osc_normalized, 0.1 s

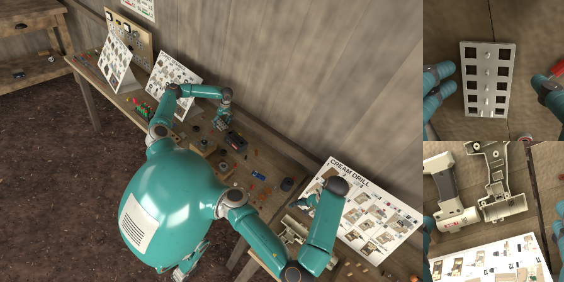R 257 -466 223, 0 0 -100, 27 96 0, 126, tips 0 -75 146, 12 74 147, -12 74 147. L 581 234 31, 2 0 -100, -98 22 -2, 82, tips 0 50 146, 12 -49 147, -12 -49 147. Base. Camera -372 -414 1075, 55 41 -73, 68 -72 11

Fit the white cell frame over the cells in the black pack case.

[0.000, 0.000, 0.000, 0.000, 0.000, 0.000, -1.00, 0.000, 0.000, 0.000, 0.000, 0.000, 0.000, 0.000, 0.000, 0.000, 0.004, 0.000, -0.036, 0.000, 0.000, 0.000, -0.30, 0.000, 0.000, 0.000, 0.000, 0.000, 0.000, 0.000, 0.000, 0.000, 0.000, 0.000, 0.000]
